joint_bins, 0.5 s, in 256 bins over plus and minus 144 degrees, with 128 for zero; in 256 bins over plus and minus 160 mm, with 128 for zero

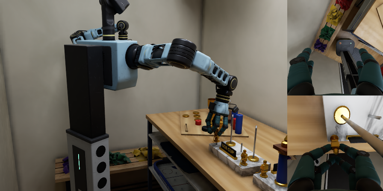R joints 68 117 -95 113 -87 79 -66, 188 -526 102, -26 8 -96, -49 -87 6, 14, tips 18 -14 129, 19 16 131, -19 4 130, -19 -4 130. L joints 117 66 -90 122 -68 105 -32, 369 241 343, 0 0 -100, 0 -100 0, 112, tips 19 66 131, 19 -66 131, -19 -66 131, -19 66 131. Torso joints 786. Base. Camera -836 -1069 534, 71 67 -23, 68 -73 -1

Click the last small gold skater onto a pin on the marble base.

128 127 127 127 128 127 128 0 128 128 128 128 128 128 128 128 128 128 128 128 128 128 128 128 128 128 128 255 128 128 128 128 128 128 128 128 128 128 128 128 128 128 128 128
